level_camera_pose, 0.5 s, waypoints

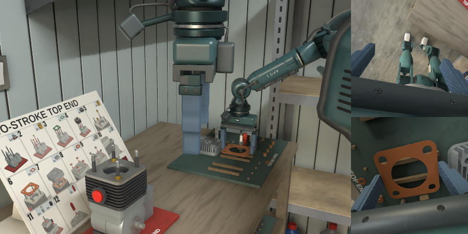R 212 469 1172, 0 100 1, -89 0 46, 92. L 28 157 465, 0 100 0, 17 0 99, 110. Base. Camera 516, 0 29 96, 100 0 0
R553617543500600501411500546092 L507539366500600500517500599110 B500500500

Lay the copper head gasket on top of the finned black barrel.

R527593509500600500412500547089
